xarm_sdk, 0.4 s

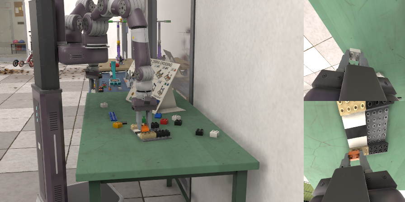R 125 -561 58, 0 1 -100, 99 -15 0, 31. L 214 294 68, 0 1 -100, 57 -82 0, 31. Base. Camera -527 -1819 480, 47 86 -22, 88 -48 0
right.set_servo_cartesian([125.4, -560.6, 57.8, -179.7, -0.4, 81.6])
right.set_gripper_position(276)
left.set_servo_cartesian([214.2, 293.8, 67.9, -179.8, -0.4, 34.4])
left.set_gripper_position(276)
base.move(0.0, 0.0, 0.0)

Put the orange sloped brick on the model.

right.set_servo_cartesian([125.8, -562.3, 48.4, -179.8, -0.4, 81.6])
right.set_gripper_position(0)
left.set_servo_cartesian([214.0, 293.7, 68.0, -179.8, -0.4, 34.4])
left.set_gripper_position(0)
base.move(0.0, -0.1, 0.0)
